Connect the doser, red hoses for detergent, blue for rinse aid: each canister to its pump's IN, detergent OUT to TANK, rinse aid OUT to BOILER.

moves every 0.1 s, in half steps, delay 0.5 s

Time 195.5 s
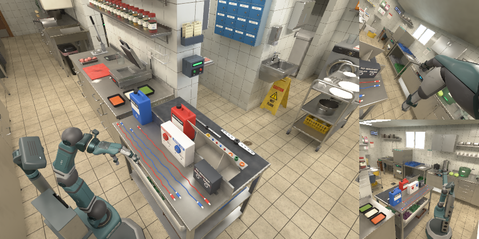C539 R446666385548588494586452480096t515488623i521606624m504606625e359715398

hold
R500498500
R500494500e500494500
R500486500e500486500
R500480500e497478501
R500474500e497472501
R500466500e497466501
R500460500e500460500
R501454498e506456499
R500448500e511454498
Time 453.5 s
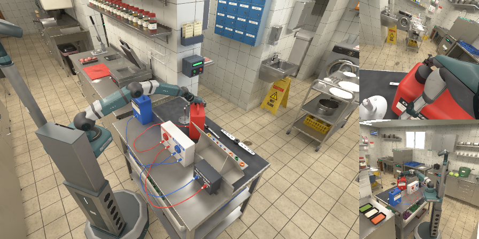C539 R537725571498595532599498511096t515469612i521621615m504613622e436649506

R481508499496496499500
R473508496496494499500i499469507m500477502
R468510497493492500500m500476502
R467510495492492502500
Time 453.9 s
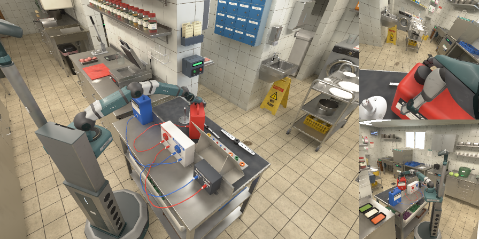C539 R537724571498595533599498511096t516483619i521613618m504611622e436649505

R468512493491492503500t502534503i499470507m500480502
R473514494
R479514495
hold
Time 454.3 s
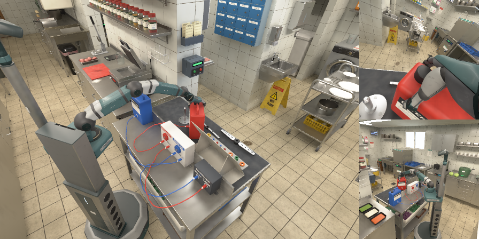C539 R535724570498595531599497514096t515491622i521614618m504611623e435647505

hold
Rt503532502
hold
hold
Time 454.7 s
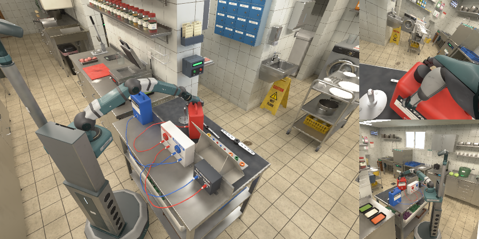C539 R532724570499596528598495519096t518493623i522616617m505613622e434643505

R485514494497500505500
R477514494494496505500t504532502
R471514492492494504500
R468514490491494506500
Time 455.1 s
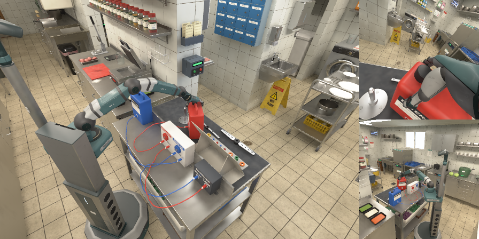C539 R531724570499596528598496519096t515493623i522616617m506614622e433643505

R466514489490494508500
R465516488488492506500
R464516490488492506500
R462518488489492509500
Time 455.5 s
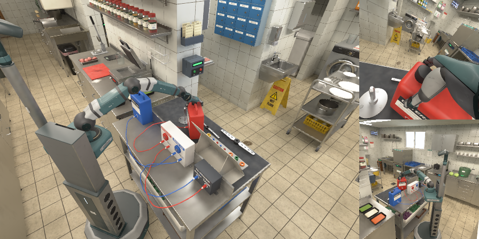C539 R530724569499596527598495521096t513494623i522617616m506614622e433641505

R461518490488492511500
R462520491488492511500t501531501i499467509
R468520490488494511500
R475522495
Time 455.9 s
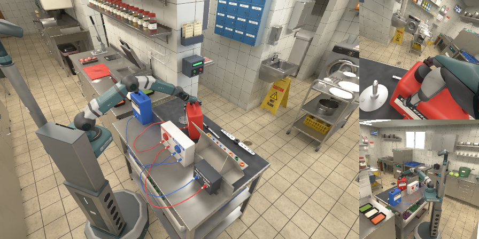C539 R527723568501597524596493526096t517495623i522618616m506615622e431637504

hold
hold
R485524497
hold
